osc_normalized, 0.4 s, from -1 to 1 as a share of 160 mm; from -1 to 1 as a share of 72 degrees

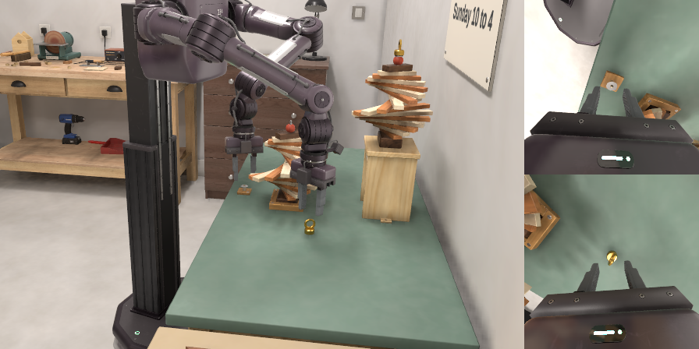R 552 -256 74, 0 0 -100, 93 -36 0, 46. L 278 -74 54, 9 -14 -99, 83 56 0, 41. Base. Camera 924 -1475 627, -36 87 -34, 92 39 2

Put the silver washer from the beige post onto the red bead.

[0.000, 0.000, 0.000, 0.000, 0.000, 0.000, 0.17, -0.002, -0.001, -0.138, 0.000, 0.000, 0.000, 0.25, 0.000, 0.000, 0.000]
